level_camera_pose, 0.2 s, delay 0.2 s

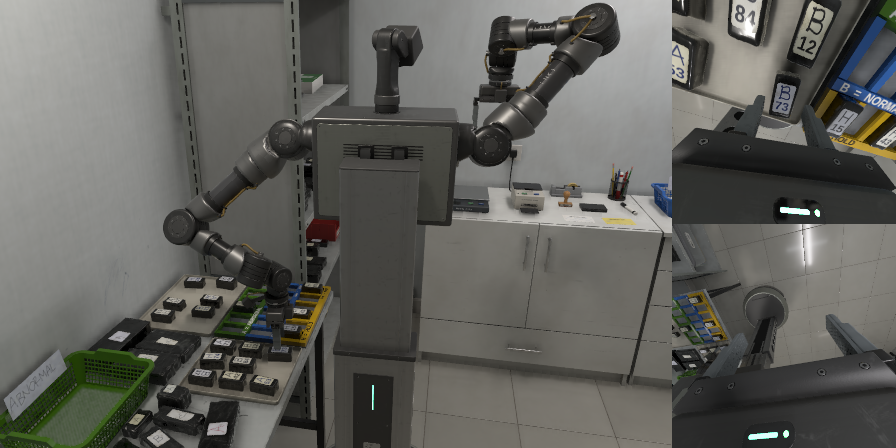R 476 341 1620, 0 100 0, 99 0 -16, 110. L -174 908 1352, 0 100 0, 6 0 100, 52. Base. Camera 1729, 0 37 93, 100 1 0
R619585655500600500599500484110 L456727588500600500506500600052 B500500500

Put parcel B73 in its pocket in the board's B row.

L457732588
